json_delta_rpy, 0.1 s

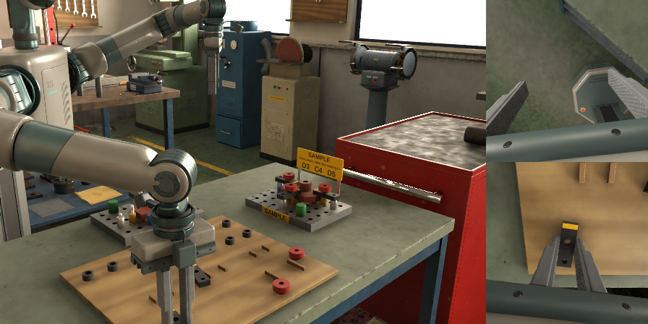R 563 -684 31, 0 0 -100, 81 59 0, 23. L 556 258 273, 0 0 -100, 0 -100 0, 128. Base. Camera 684 -1390 540, -2 95 -31, 100 2 1

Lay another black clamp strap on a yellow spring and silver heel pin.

{"right": {"position": {"x": -0.3, "y": 2.7, "z": 17.6}, "rotation": {"roll": 0.0, "pitch": 0.0, "yaw": 1.6}, "grip": 0.11}}
